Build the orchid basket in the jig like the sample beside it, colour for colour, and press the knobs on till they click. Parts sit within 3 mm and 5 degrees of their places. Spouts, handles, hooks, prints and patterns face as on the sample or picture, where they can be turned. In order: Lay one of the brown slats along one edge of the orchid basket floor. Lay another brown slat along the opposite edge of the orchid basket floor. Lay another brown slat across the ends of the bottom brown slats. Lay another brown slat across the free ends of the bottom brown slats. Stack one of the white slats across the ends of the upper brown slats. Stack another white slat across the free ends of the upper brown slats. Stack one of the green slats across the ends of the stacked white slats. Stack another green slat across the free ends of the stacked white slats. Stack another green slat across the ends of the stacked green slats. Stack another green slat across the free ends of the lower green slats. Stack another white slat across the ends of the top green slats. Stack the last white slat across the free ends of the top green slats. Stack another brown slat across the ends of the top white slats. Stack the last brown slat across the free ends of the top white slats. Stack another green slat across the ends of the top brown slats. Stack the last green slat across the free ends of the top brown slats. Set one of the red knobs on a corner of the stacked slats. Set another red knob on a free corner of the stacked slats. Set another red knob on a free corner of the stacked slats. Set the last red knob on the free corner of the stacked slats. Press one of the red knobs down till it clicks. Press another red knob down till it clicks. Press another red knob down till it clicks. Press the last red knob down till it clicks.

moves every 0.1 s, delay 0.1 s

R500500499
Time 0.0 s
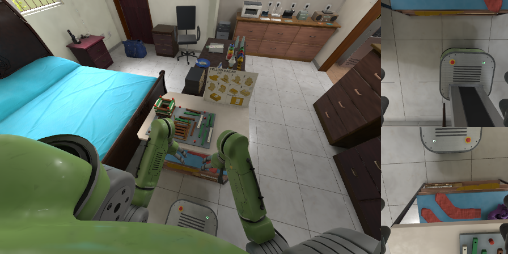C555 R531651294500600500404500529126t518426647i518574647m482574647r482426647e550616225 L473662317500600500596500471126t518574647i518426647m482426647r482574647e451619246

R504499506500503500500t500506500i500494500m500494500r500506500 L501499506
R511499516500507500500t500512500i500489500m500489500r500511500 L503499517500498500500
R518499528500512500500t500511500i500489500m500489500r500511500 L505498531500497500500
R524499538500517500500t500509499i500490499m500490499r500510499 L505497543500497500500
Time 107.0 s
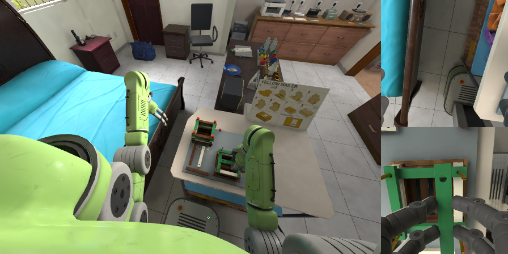C555 R556657302500600501473501404011t518487646i518514646m482515646r482488646e549618228 L446641360500600500599500489126t518574647i518426647m482426647r482574647e452602287

hold
R500500499
R499500497
R498500494500501500500
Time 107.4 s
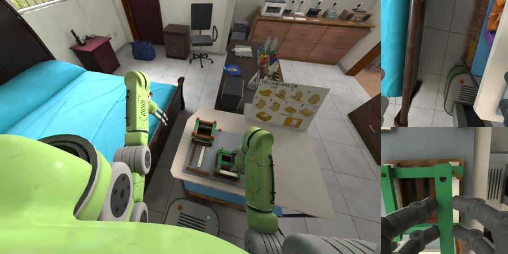C555 R556658301500600500473500404011t518487646i518514646m482515646r482488646e549618227 L446641360500600500599500489126t518574647i518426647m482426647r482574647e452602287

R496501491500502500500
R496502490
R497503492500501500500
R498506495
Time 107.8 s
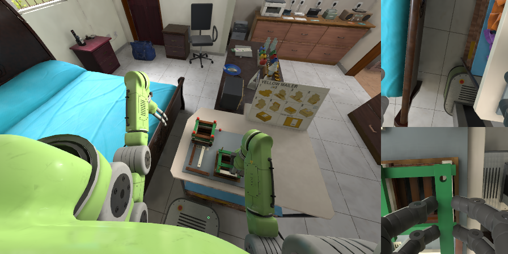C555 R554658298500600500472500404011t518487646i518514646m482515646r482488646e549619224 L446641360500600500599500489126t518574647i518426647m482426647r482574647e452602287

R499508498
R500511499m500484494r500517493
R500515499
R500522499
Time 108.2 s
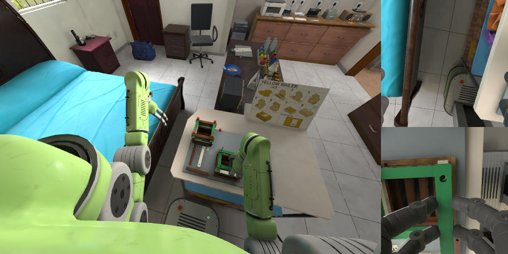C555 R554664297500600500471500404011t518487646i518514646m482516646r482488646e548622223 L446641360500600500599500489126t518574647i518426647m482426647r482574647e452602287

R500526499
R500523499e500508496
R500515499
R500507499
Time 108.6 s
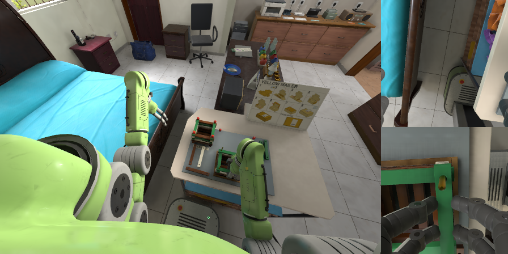C555 R554673297500600500471500404011t518487646i518514646m482516646r482488646e548626222 L446641360500600500599500489126t518574647i518426647m482426647r482574647e452602287

R500502499m500485494r500516493
Ri500481491
hold
Rt500510496i500485494m500488496r500512495
R501501499t500503499i500495499m500496499r500504499
Rt500499500i500501500m500501500r500499500
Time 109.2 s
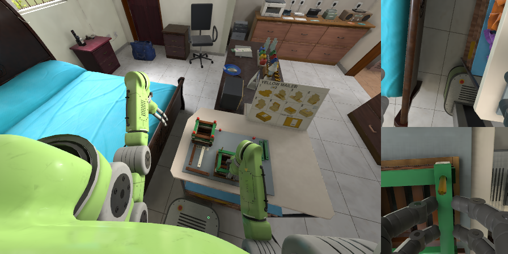C555 R554674298500600500471500404014t518486646i518516646m482517646r482487646e549627222 L446641360500600500599500489126t518574647i518426647m482426647r482574647e452602287

Rt500499500i500501500m500501500r500499500
Rt500498500i500501500m500501500r500498500
Rt500498500i500502500m500502500r500498500
R500499498t500494500i500505500m500505500r500493500
R500495498m500505500
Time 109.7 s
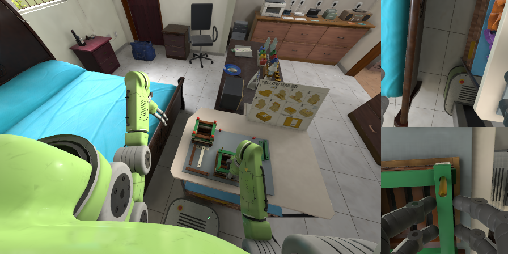C555 R554674297500600500471500404022t518481646i518519646m482521646r482482646e548627222 L446641360500600500599500489126t518574647i518426647m482426647r482574647e452602287

R500491499t500496500m500502500r500495500
R501484500500503500500
R501477500500507500500r500498500
R505474503500512500500t500499500
